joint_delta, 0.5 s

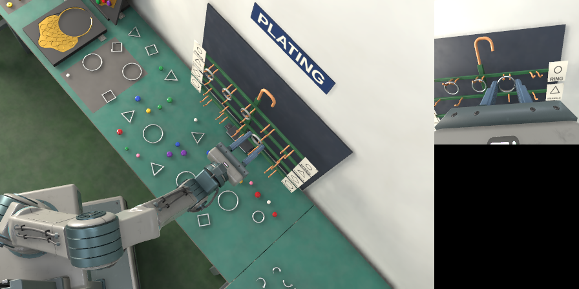R joints 123 38 38 117 -38 -53 0, 146 -639 324, 50 -87 0, -87 -50 -1, 38. Torso joints 503. Base. Camera -181 -359 1485, 28 -15 -95, -21 -97 9

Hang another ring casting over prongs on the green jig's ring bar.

R466528493453520515487489 B500500500
